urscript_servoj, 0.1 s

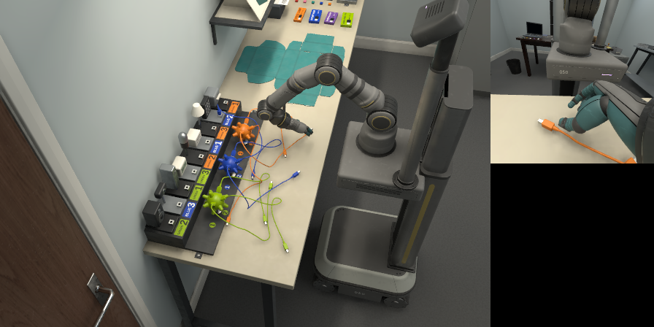R joints -3 42 1 99 -7 89 -134, 333 -38 53, -27 -53 -80, -90 44 0, 14, tips 12 21 105, 13 58 105, 5 36 62. Torso joints 574. Base. Camera 105 1312 1491, 23 -60 -77, -96 -27 -7
servoj([-0.0446, 0.7368, 0.0150, 1.7208, -0.1230, 1.5572, -2.3411])
rq_move(212)
set_thumb([0.012, 0.021, 0.105])
set_index([0.013, 0.058, 0.105])
set_middle([0.005, 0.036, 0.062])
set_torso([0.574])
set_base([0.000, 0.000, 0.0000])

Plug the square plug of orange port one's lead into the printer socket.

servoj([-0.0328, 0.7658, 0.0081, 1.6848, -0.1268, 1.5631, -2.3503])
rq_move(211)
set_thumb([0.013, 0.021, 0.105])
